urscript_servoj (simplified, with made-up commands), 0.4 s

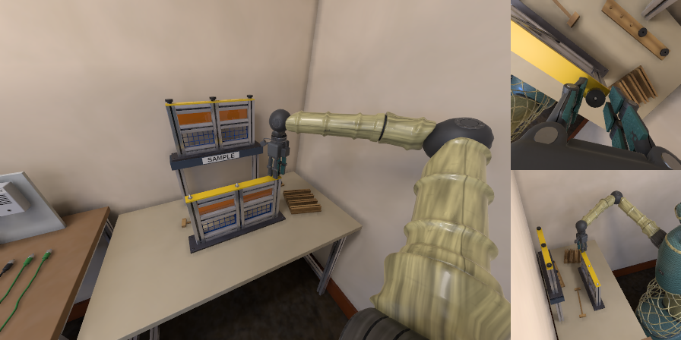R joints 146 67 39 108 108 87 -162, 653 -475 283, 2 -1 -100, 23 -97 2, 40. Torso joints 555. Base. Head -31 30. Camera 128 -48 679, 74 -44 -50, -51 -86 0
servoj([2.5519, 1.1622, 0.6863, 1.8779, 1.8856, 1.5136, -2.8288])
rq_move(164)
set_torso([0.555])
set_base([0.000, 0.000, 0.0000])
set_head([-0.5397, 0.5234])

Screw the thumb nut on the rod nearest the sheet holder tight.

servoj([2.5514, 1.1620, 0.6863, 1.8788, 1.8863, 1.5125, -2.8311])
rq_move(209)
set_base([0.000, 0.000, 0.0004])
